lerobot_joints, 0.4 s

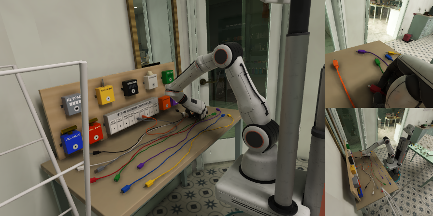R joints 9 19 104 -69 94 136, 528 -258 -2, 22 -35 -91, -85 -53 0, 2, tips 25 49 155, 25 83 157, 9 62 105, -14 57 94, -30 55 85. Torso joints 326. Base. Camera -161 821 485, 65 -70 -30, -75 -65 -10
{"j1.pos": 8.8, "j2.pos": 19.3, "j3.pos": 103.6, "j4.pos": -69.5, "j5.pos": 94.1, "j6.pos": 135.7, "grip.pos": 2, "thumb_x.pos": 24.5, "thumb_y.pos": 48.8, "thumb_z.pos": 154.8, "index_x.pos": 25.3, "index_y.pos": 83.4, "index_z.pos": 157.1, "middle_x.pos": 8.9, "middle_y.pos": 61.6, "middle_z.pos": 105.0, "ring_x.pos": -13.9, "ring_y.pos": 57.2, "ring_z.pos": 94.1, "little_x.pos": -30.4, "little_y.pos": 55.3, "little_z.pos": 84.8, "t1.pos": 326.5, "forward.pos": 0.0, "left.pos": 0.0, "turn_left.pos": 0.0}

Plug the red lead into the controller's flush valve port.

{"j1.pos": 8.8, "j2.pos": 19.3, "j3.pos": 103.8, "j4.pos": -69.4, "j5.pos": 93.9, "j6.pos": 136.0, "grip.pos": 0, "thumb_x.pos": 25.7, "thumb_y.pos": 53.7, "thumb_z.pos": 152.2, "index_x.pos": 26.8, "index_y.pos": 78.0, "index_z.pos": 154.4, "middle_x.pos": 8.9, "middle_y.pos": 61.7, "middle_z.pos": 96.9, "ring_x.pos": -13.9, "ring_y.pos": 57.2, "ring_z.pos": 87.4, "little_x.pos": -28.9, "little_y.pos": 57.2, "little_z.pos": 78.1, "t1.pos": 326.3, "forward.pos": 0.0, "left.pos": 0.0, "turn_left.pos": 0.0}
